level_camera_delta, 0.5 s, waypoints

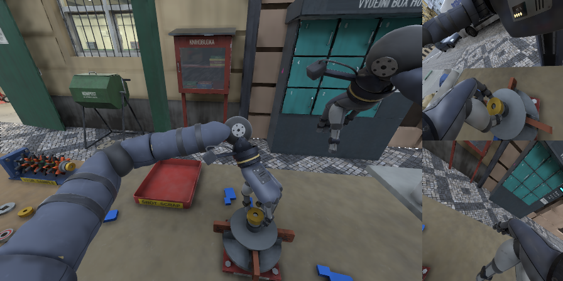R 304 200 381, 0 100 0, 34 0 94, 96, tips 15 -12 123, 21 106 124, 4 106 125, -13 107 122, -28 104 102. L 115 371 276, -1 100 0, -61 -1 79, 20, tips 15 -22 124, 15 -70 125, 6 -44 66, -10 -40 58, -21 -40 52. Base. Camera 1340, 0 48 88, 100 0 0

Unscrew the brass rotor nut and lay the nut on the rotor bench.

R500499500500500500500 L500499500500398499486t505459483i508540481m500499497r499498498l500499499 B500500500
